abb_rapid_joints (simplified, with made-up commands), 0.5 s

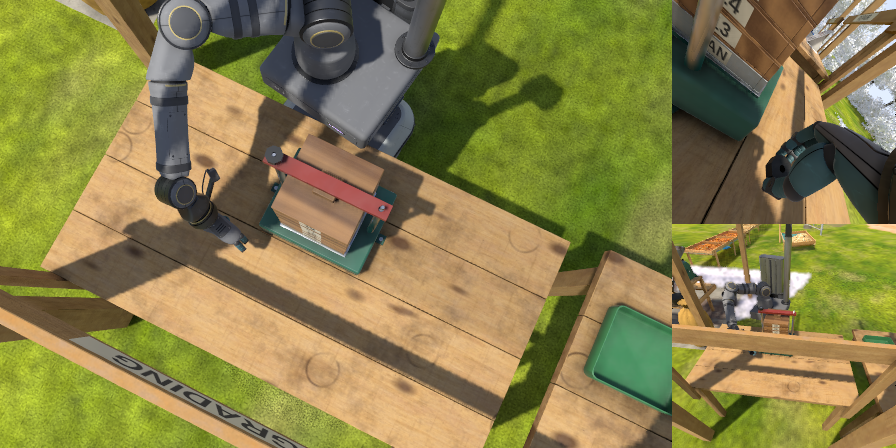R joints -131 -73 -120 92 -29 43 -76, 500 58 60, 0 0 -100, 14 99 0, 27, tips 13 18 105, 17 58 105, 3 58 106. Torso joints 528. Base. Camera 501 324 1276, -13 -7 -99, -58 82 1
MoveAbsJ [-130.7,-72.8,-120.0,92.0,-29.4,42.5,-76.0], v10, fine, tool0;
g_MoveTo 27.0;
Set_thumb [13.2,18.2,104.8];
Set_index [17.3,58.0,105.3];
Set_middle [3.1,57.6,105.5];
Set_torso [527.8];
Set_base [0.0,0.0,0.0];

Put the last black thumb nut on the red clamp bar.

MoveAbsJ [-122.6,-59.0,-107.2,98.6,-20.8,48.3,-68.0], v300, fine, tool0;
g_MoveTo 11.8;
Set_thumb [13.2,28.8,102.4];
Set_index [17.7,52.4,104.2];
Set_middle [3.4,53.9,104.2];
Set_base [0.0,0.1,0.0];
